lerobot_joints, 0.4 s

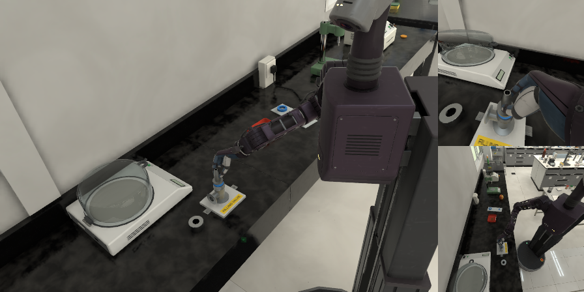R joints -1 50 -30 115 3 -51 103, 445 -221 130, 33 43 -84, 79 -61 0, 8, tips 13 25 104, 13 54 105, 6 38 53, -9 36 47, -18 35 43. Torso joints 840. Base. Camera 181 689 970, 21 -77 -60, -98 -18 -10
{"j1.pos": -1.3, "j2.pos": 50.1, "j3.pos": -30.4, "j4.pos": 114.8, "j5.pos": 2.7, "j6.pos": -50.7, "j7.pos": 102.7, "grip.pos": 10, "thumb_x.pos": 12.9, "thumb_y.pos": 25.3, "thumb_z.pos": 104.1, "index_x.pos": 12.9, "index_y.pos": 54.3, "index_z.pos": 105.1, "middle_x.pos": 5.6, "middle_y.pos": 37.9, "middle_z.pos": 52.9, "ring_x.pos": -8.7, "ring_y.pos": 35.9, "ring_z.pos": 47.1, "little_x.pos": -18.4, "little_y.pos": 35.4, "little_z.pos": 42.8, "t1.pos": 840.3, "forward.pos": 0.0, "left.pos": 0.0, "turn_left.pos": 0.0}

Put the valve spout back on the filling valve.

{"j1.pos": -1.3, "j2.pos": 50.1, "j3.pos": -30.5, "j4.pos": 114.8, "j5.pos": 2.6, "j6.pos": -50.7, "j7.pos": 102.7, "grip.pos": 26, "thumb_x.pos": 12.6, "thumb_y.pos": 14.6, "thumb_z.pos": 104.3, "index_x.pos": 12.9, "index_y.pos": 64.1, "index_z.pos": 105.2, "middle_x.pos": 5.6, "middle_y.pos": 36.9, "middle_z.pos": 56.9, "ring_x.pos": -8.6, "ring_y.pos": 34.9, "ring_z.pos": 50.2, "little_x.pos": -18.4, "little_y.pos": 33.4, "little_z.pos": 44.8, "t1.pos": 840.3, "forward.pos": -0.1, "left.pos": 0.0, "turn_left.pos": 0.0}
